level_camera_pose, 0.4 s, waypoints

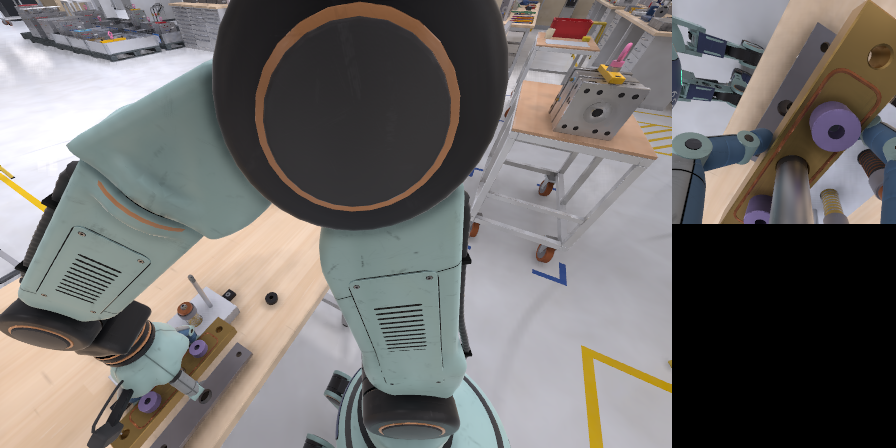R -255 496 125, 7 100 -3, -86 8 50, 68, tips 0 -18 141, 42 34 147, -41 34 147. Base. Head -66 45. Camera 1467, 0 70 71, 100 0 0
R436624281507600497414508550068t500500500i500500500m500500500 B500500500 E500500

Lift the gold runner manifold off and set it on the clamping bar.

R438641280507600496414508550051t500532475i488471497m511472497
